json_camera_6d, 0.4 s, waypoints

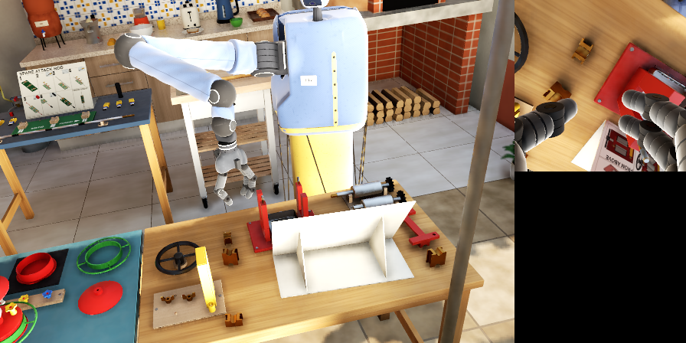R -67 82 1491, 14 87 47, 79 -39 47, 47, tips 0 -37 176, 15 33 177, -15 32 178. Base. Camera 1039, -11 -85 -52
{"arm": {"position": [-0.067, 0.082, 1.491], "rotation": [-0.592, -0.309, 0.745, 0.793, -0.388, 0.470], "gripper": 0.047, "thumb": [0.000, -0.037, 0.176], "index": [0.015, 0.033, 0.177], "middle": [-0.015, 0.032, 0.178]}, "base": [0.000, 0.000, 0.000]}

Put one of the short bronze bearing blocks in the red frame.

{"arm": {"position": [-0.116, 0.146, 1.542], "rotation": [-0.214, -0.418, 0.883, 0.969, -0.205, 0.138], "gripper": 0.045, "thumb": [0.000, -0.034, 0.176], "index": [0.015, 0.034, 0.178], "middle": [-0.015, 0.034, 0.178]}, "base": [0.000, 0.000, 0.000]}
